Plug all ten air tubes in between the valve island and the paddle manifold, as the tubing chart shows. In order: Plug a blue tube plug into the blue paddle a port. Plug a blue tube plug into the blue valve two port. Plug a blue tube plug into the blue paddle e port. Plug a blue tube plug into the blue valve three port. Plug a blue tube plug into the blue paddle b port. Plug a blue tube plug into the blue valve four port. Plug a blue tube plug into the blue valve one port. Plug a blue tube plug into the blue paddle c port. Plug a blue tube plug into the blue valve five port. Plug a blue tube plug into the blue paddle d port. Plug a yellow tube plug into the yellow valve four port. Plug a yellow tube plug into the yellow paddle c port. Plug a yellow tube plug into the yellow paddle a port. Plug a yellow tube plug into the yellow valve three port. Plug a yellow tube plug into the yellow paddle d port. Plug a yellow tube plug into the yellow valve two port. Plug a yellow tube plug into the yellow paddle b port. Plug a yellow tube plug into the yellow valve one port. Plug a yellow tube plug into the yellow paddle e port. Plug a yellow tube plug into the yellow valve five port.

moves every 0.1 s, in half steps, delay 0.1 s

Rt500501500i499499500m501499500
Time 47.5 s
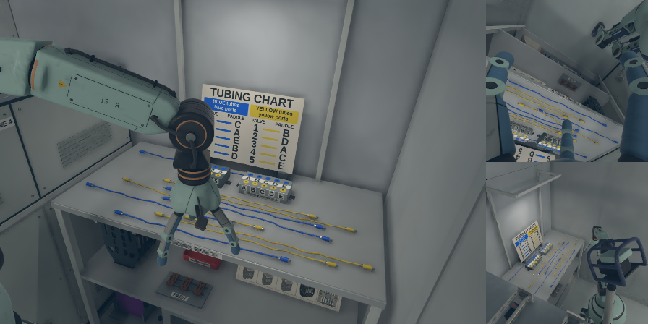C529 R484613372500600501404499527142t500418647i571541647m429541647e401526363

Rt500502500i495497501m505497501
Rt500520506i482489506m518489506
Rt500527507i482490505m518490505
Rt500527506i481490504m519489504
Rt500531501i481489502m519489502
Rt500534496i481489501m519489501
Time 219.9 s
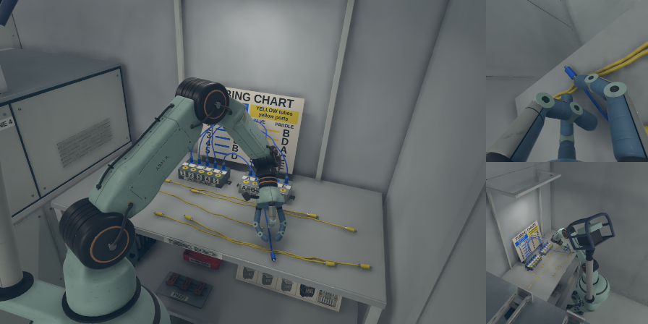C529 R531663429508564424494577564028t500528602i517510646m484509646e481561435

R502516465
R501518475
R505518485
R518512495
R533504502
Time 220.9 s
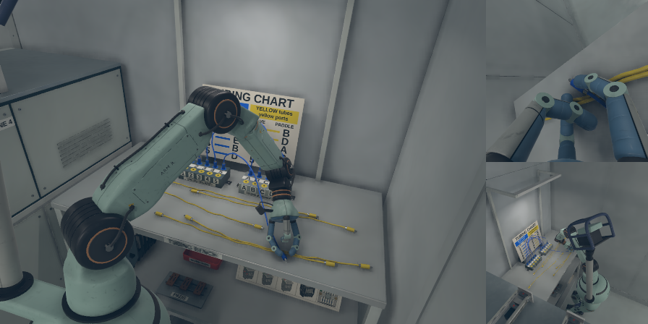C529 R544668421507564424494577564028t500528602i517509646m484509646e490568433

R539500504
R525500501i499502501
R504500499i500503500
R478502497
R457502497500500500500i502502499
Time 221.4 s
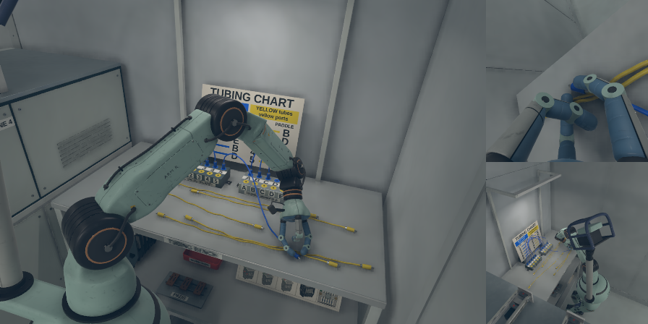C529 R550668422507564424494577564027t500528602i515510647m484509646e492570433

R449498497i501499499
R453498498
R474500511i500498500
R497502524
R505500518
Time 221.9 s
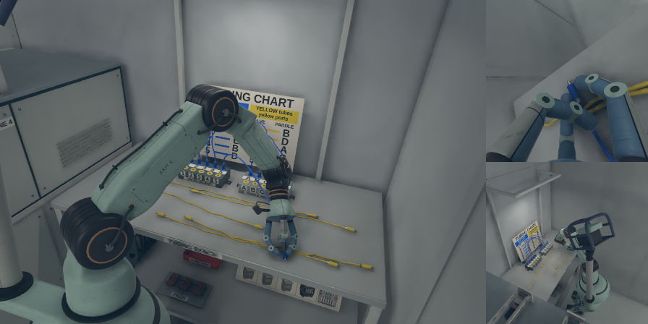C529 R539668423508564424494577564028t500528602i517510646m484509646e487566434

R503500505
hold
hold
hold
R507502504500510500500
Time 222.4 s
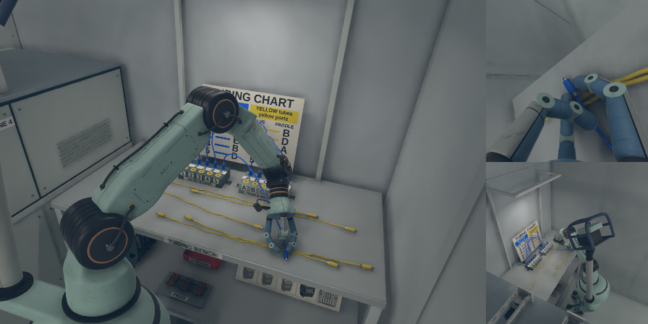C529 R539668424507564424494577564028t500528602i516510646m484509646e487566434

R513504506500520500500
R509508505
R504512501500504500500
R500510500
R500508500
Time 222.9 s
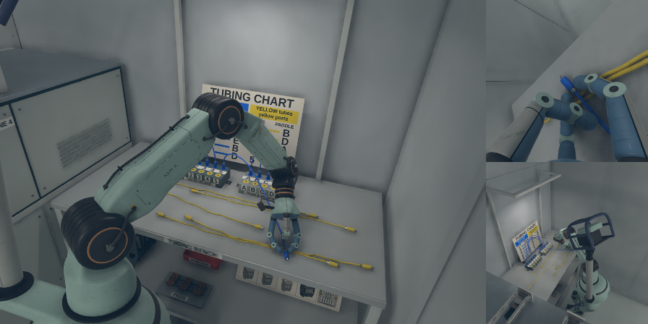C529 R541670425500564423500577564028t500528602i516509646m484509646e490571435

hold
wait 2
R499506497
R499508497
R499508497m500503501
hold
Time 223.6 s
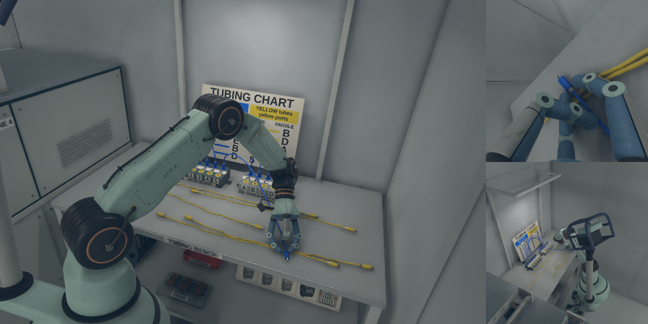C529 R541671426500564423500577564026t500528602i516506646m483506646e490571435

hold
Ri494500501m506500501
hold
hold
hold
R501506498i495501499m505502499
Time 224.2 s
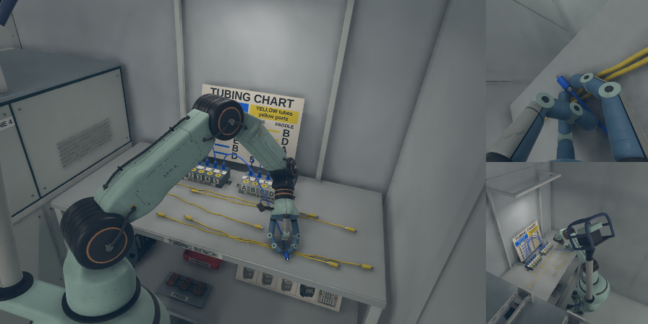C529 R541671426500564424500576564024t500528602i515505648m485504647e490571435

Rm505502499
hold
hold
hold
R499508497
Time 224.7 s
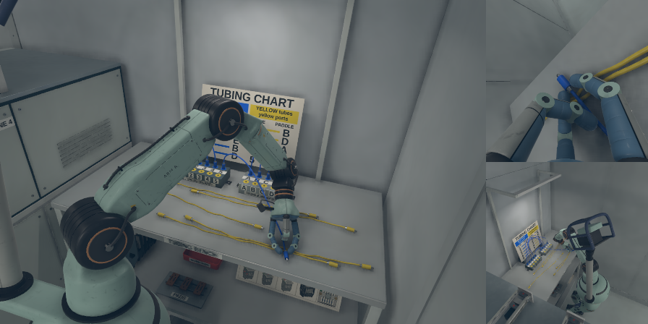C529 R541671426500564423500577564023t500528602i515504648m485503647e490572435

R499510497
R501510496
hold
R499508496
hold
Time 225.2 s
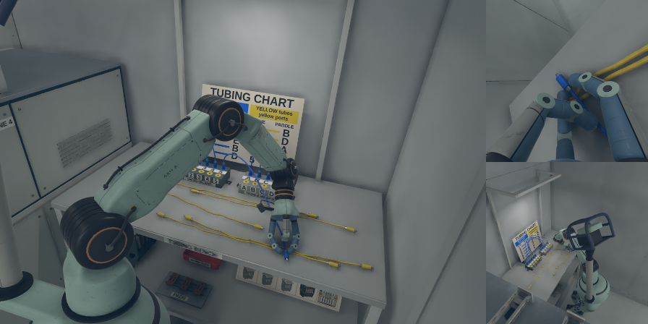C529 R541671426500564423500577564023t500528602i515502647m485502647e491572435

hold
Ri489500497m511501497
Rt500500499i482496491m519496491
Rt500500498i482496490m519496490
Ri481498490m519498490
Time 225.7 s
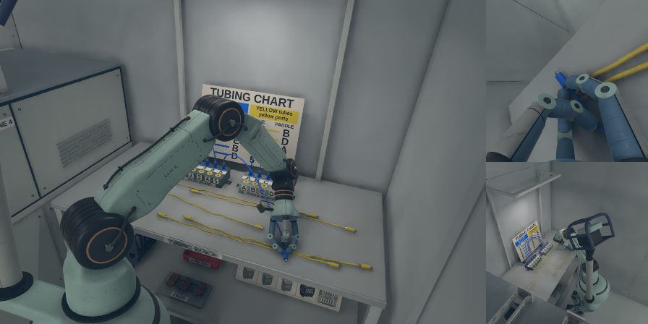C529 R541672425500564423500577564015t500528601i510499645m491499644e491572435

Ri479502489m521501489
Rt500500501m521503489
hold
Rt500500502m521502489
Rm520501489
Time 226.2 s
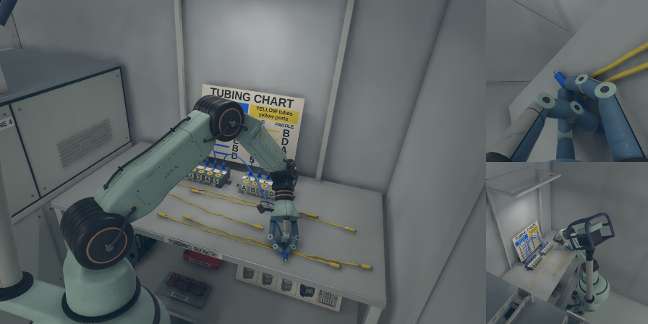C529 R541672425500564423500577564015t500528601i510499644m492500644e491572435

hold
hold
hold
R499480502
R499452504503500499500
R496422511508504494500
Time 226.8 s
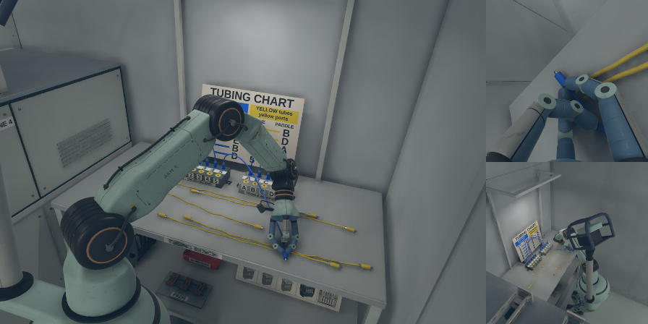C529 R541670426500564423500577564014t500528602i510501645m492501644e490571435

R496398520516510488500t500500499
R493382529524514484500
R490374539531516480500t500500501
R490372545536516480500t500500501
R489374549538518480500
